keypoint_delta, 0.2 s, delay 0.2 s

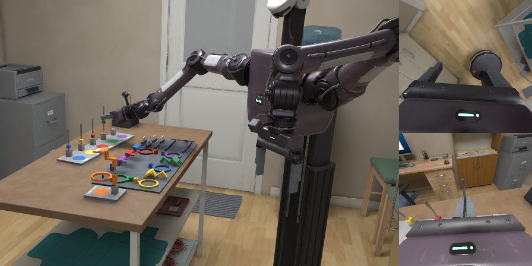R -434 535 2022, -90 30 32, 34 0 94, 4. L 206 389 974, 0 100 0, -53 0 85, 110. Base. Camera 661, 1 28 96, 100 -5 0

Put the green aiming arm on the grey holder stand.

R499520500502503504498503496 L500500500500500500500500500 B500500500
